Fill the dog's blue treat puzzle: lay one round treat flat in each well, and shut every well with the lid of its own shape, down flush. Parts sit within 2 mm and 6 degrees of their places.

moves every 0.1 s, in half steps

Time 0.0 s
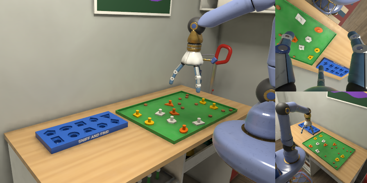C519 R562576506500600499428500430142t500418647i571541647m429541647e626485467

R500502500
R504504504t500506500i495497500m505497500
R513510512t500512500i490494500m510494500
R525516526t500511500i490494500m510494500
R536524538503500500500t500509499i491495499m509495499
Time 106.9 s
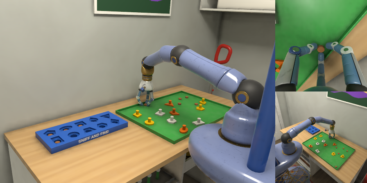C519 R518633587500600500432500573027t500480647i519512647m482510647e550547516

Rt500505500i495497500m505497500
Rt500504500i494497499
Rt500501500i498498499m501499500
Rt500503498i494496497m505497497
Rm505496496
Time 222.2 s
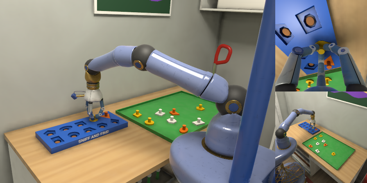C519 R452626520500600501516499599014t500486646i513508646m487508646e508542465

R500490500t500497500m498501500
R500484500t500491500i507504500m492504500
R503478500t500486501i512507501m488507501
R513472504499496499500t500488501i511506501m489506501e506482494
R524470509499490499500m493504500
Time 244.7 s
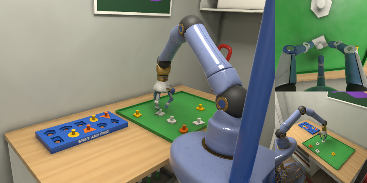C519 R537624556500600500400500495046t500469646i526515647m473515646e552515491

R503522503t500508501i492495500m506497501
R503528503t500512500i489494500m510495500
R501526501t500513500i489494500m511494500
R501522501t500512500i490494500m511494500
R501514501t500506500i495497500m505497500
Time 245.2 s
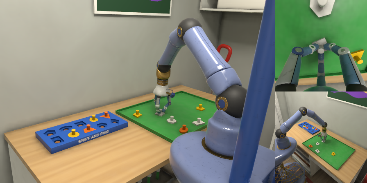C519 R538629556500600500400500495018t500484647i514508647m484509647e551518494

R500508500t500505499i496497499m505497499
Rt500503498i496497498m504498498
Rt500506497i492495496m508495496
Rt500509495i488493493m511493493
Rm511494494
Rt500508496i490494494
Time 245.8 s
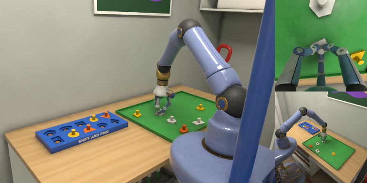C519 R538630556500600500400500495010t500488646i511506646m488507646e551518494

hold
hold
R500492500
R500478500
R494460497
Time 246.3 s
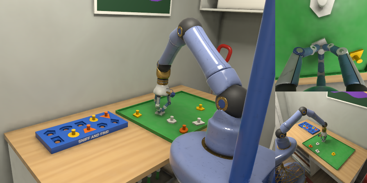C519 R538628556500600500400500495010t500488646i511506646m488507646e552517493

R484448493
R461446482500504500500
R440452470500506500500
R420468462500506500500
R409484456500506500500
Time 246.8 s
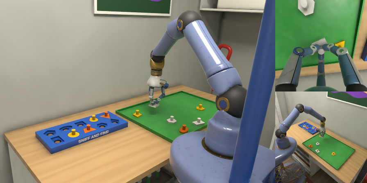C519 R526615550500600501400500499010t500488646i511506646m488507646e548511485

R404496455500508500500
R404502452500508500500i489495494
R406504454500508500500
R403502454499506501500
R403502454499506501500
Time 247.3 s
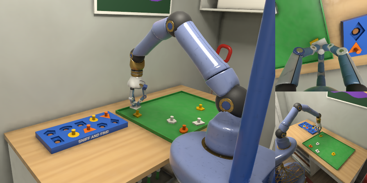C519 R500614538500600500400500505010t500488646i511506646m488507646e537513478

R406502454500508500500
R406502454500508500500
R404504452500508503500e451526473
R403504454500508503500e451530473
R406502454500506500500e456534477
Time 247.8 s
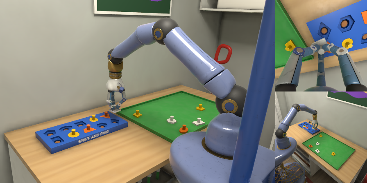C519 R475614526500600500401500513010t500488646i511506646m488507646e524519471

R406502454500506500500
R406504454501508501500
R406506454500508503500
R407510455500508503500
R416516461501506501500
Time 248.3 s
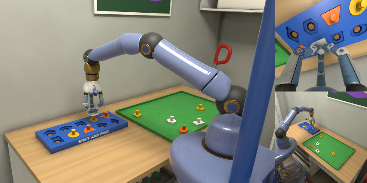C519 R449615514501600500402501520010t500488646i511506646m488507646e513533467

R429524465501504501500
R451534475499504501500
R471538486
R487532496
R496522499
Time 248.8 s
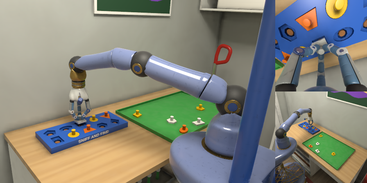C519 R438622508501600500403501522010t500488646i511506646m488507646e506549467

R499512501
R500504503501500501500
R501502501
hold
hold
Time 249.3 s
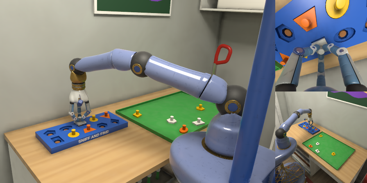C519 R438624508500600500403500522010t500488646i511506646m488507646e506549467

R503502500500502500500
R506504500499506501500
R506506500
R503508500
R500510500
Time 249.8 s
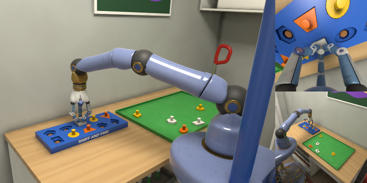C519 R438625508500600500403500525010t500488646i511506646m488507646e507547467

R500512500
R500512500
R500512500
R501512501t500506497i488494493m509493494
hold
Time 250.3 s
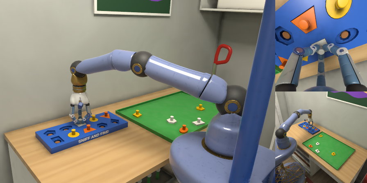C519 R438627508500600500403500525010t500488646i511506646m488507646e506548467

hold
Rt500504498i494497497m505497497
R500502500500500497500t500501500i500500501m500500501
R500500500t500499500i501501500m500501500
R500500500500500500500t500498500i501501500m499501500
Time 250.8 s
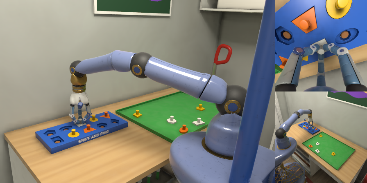C519 R438627508501600500403501525013t500487646i512507647m487508647e506550467

R500496500t500498499i502501499m498501499
R500490500t500497500i502501500m498501500
R500484500t500491500i508504500m493504500
R501478501t500486500i512507500m488506500
R511472505t500487500i512507500m489506500
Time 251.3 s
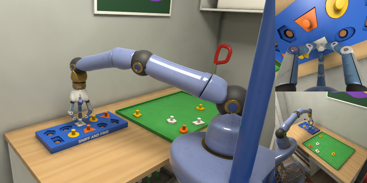C519 R438623508500600500403500525029t500477646i519511646m480512646e507547467

R527468512
R550474523500498500500
R571482533
R587492539
R597496543500498497500
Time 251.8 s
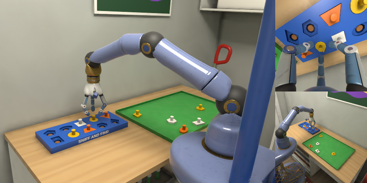C519 R453617515500600500403500524046t500469646i527515647m473516646e514531468

R600498546500496497500
R601500548
R603502546500498500500e543456513
R601500545500498500500
R600500546500498497500
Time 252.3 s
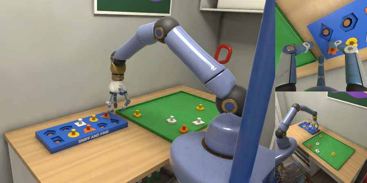C519 R482617528499600500402499521046t500469646i527516647m473516646e526517472

R600502546500498497500
R600502546499498499500
R600500546499498499500
R600500546500498497500
R601502545501498499500
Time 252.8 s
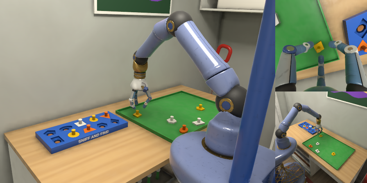C519 R507617539500600500402500520046t500469646i527516647m473516646e538512479

R600502546500498500500
R600500546499498499500
R601502545499498499500
R601502545500498500500e539500523
R600502546501498499500
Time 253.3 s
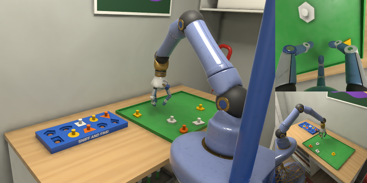C519 R533617551500600500402500518046t500469646i527516647m473516646e550511486

R600502546501498499500
R603502546500498500500
R603502546500498500500
R600502546501498499500
R598502545501498499500
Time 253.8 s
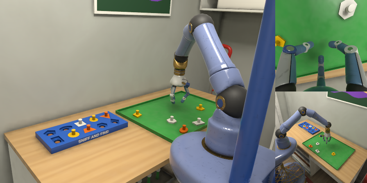C519 R560617563500600500401500515046t500469646i527516647m473516646e562514494

R600502546500498500500
R601502545500498500500
R600502546501498499500
R597504543501498499500
R590510539
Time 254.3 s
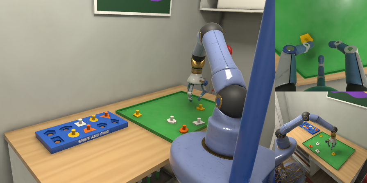C519 R589617577500600499401500513046t500469646i527516647m473516646e576522503

R580516535500498500500
R558524526
R539530518
R517528508
R506520503
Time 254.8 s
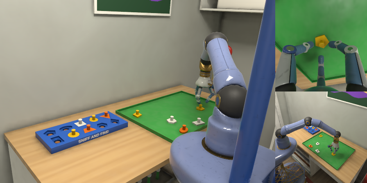C519 R601622582500600499401500512046t500469646i527516647m473516646e584531509

R500512500
hold
hold
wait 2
R499512499t500502500i498499500m502499500
R497522497t500507500i493496500m507496500
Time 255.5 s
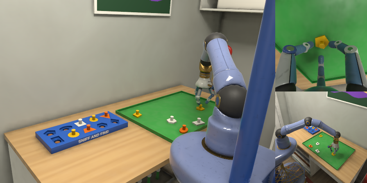C519 R601624582500600500401500512046t500470646i527515647m473515646e584532509

R497528497t500511500i490494500m510495500
R499528499t500511500i490494500m510494500
R500522500t500511500i489494500m510494500e492508503
R500516500t500503500i497499499m503498499
R500508500503500500500t500503498i494497497m505497497
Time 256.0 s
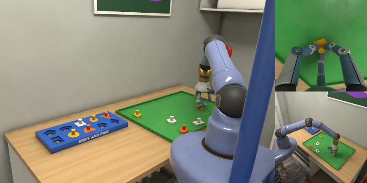C519 R600630582500600500401500512017t500484646i514508647m485509647e583534510

Rt500501500i498499500m502499500
Rt500503501i498498501m502499501
Ri503501501
Rt500499500i500499500
Rt500502498i495497497m504498498
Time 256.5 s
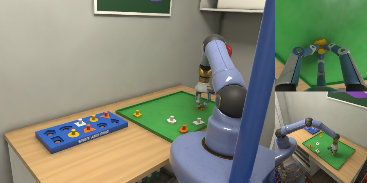C519 R600630582500600501401500512014t500485647i513508647m487508647e583534510

Rt500505497i491495496m507496496
Rt500505498i493496497m505497497
Rt500505498m506496497
Ri494496497
R500500500i493496497
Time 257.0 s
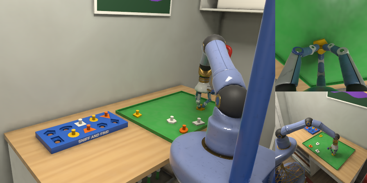C519 R600630582500600501401500512011t500486646i511506646m488507646e583534510

R500492500497500500500i493496496
R500482500t500505497m507496496
R500466500t500506497i493496496
R500452500
R500448500
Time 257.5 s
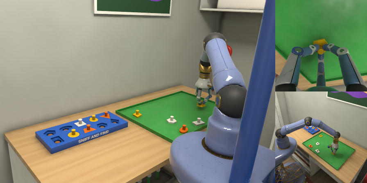C519 R600623582500600500401500512011t500486646i511506646m488506646e583531509

R500452500i492495496
R500464500m508496496
R500478500
R500492500t500507497i492495495
hold
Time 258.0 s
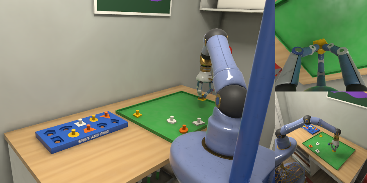C519 R600614581500600500401500512011t500486646i511506646m489506646e583527507

R500502500i491495495
Rm509495495
B500501500
Ri491494495 B500507500
B500517500
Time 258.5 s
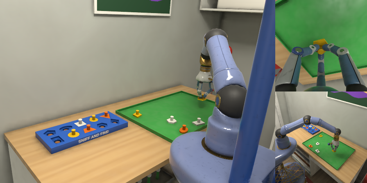C519 R600614581500600499401500512010t500486646i511506646m489506645e582528506

B500528500
B500538500
B500546500
B500553500
B500556500
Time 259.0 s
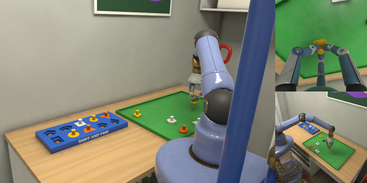C519 R584614566500600499401500512010t500486646i511506646m489506645e567528492

B500556500
B500553501
B500549500
B500541500
B500531500
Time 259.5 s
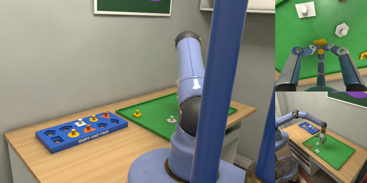C519 R565614548500600500401500512010t500486646i511506646m489506645e549528474

B500520500
hold
hold
hold
hold
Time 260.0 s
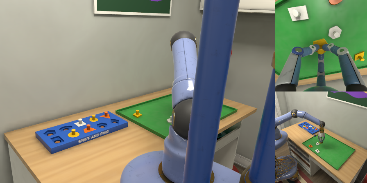C519 R561614545500600500401500512010t500486646i511506646m489506645e545528470

hold
hold
R493502496
R480502492
R462500485
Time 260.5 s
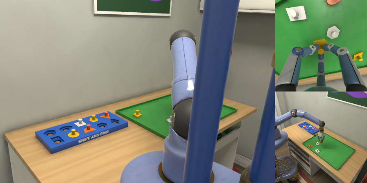C519 R558614544500600500401500512010t500486646i511506646m489506645e544527470

R446502478
R429500470
R417500465501498501500
R407500461
R402500458
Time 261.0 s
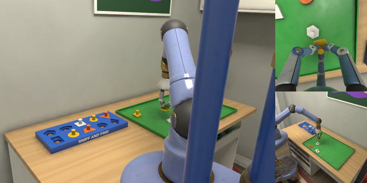C519 R538614536500600501401500511010t500486646i511506646m489506645e533518463

R402502458
R402502458
R402500458m508495496
R400500459499498501500
R400502457
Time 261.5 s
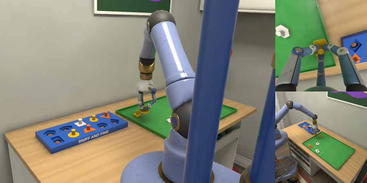C519 R514614525500600501401500511010t500486646i511506646m489506646e521512455

R400502457
R399500458e440498470
R399500458
R400502457499498501500
R402502458
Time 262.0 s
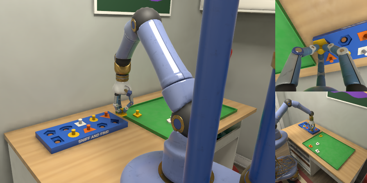C519 R484614513500600500401500510010t500486646i511506646m488506646e509510448

R402502458
R399502458
R400500457
R402500458500498500500
R400502457
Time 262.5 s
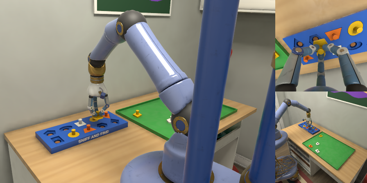C519 R457614502500600500400500509010t500486646i511506646m488506646e497514442

R400502457
R402500458500498503500
R400500457
R402504455
R404506458
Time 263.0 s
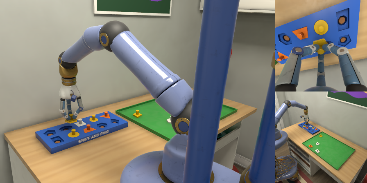C519 R432614492500600500400500508010t500486646i511506646m488506646e485522438

R414514462
R427522469
R450530477
R470536485
R490532493
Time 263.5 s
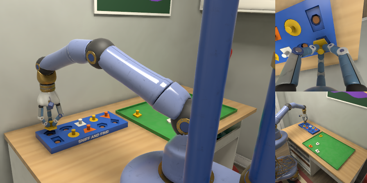C519 R411620483501600499400501508010t500486646i511506646m488506646e475535436

R500522497
R504510499
hold
hold
R506500500
hold
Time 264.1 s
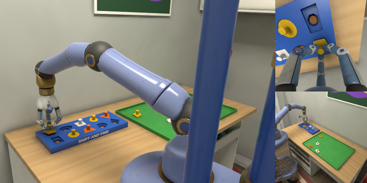C519 R411623483500600500400500508010t500486646i511506646m488506646e475536436

R503506500501498501500
R503510500501496501500
R503510500
R504508499
R504510499
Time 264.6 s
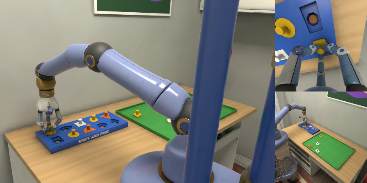C519 R410625483500600500400500506010t500486646i511506646m488506646e475537437

R504512499
R506510500
R504508499
R504506499
hold
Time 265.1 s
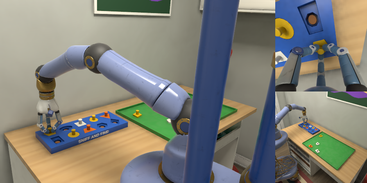C519 R410627483500600500400500506010t500486646i511506646m489506646e474538437

hold
Rt499504499i496497498m504498498
Rt500499500i499500500m501500500
R506500500i501500500m499500500
R503498500499500499500t500498500i501501500m499501500
R503494500t500498500i502501500m498501500
R504490499500500500500t500497500i502501500m497501500
R506482500t500492500i508505500m492504500
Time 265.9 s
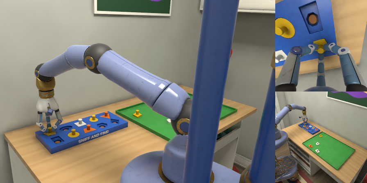C519 R410625483500600500400500506018t500482646i514508646m485508646e474538437

R507476498t500486500i513508500m488507500
R516470501t500489500
R531466502e504478487
R558472509500498500500m497502500
R579480513
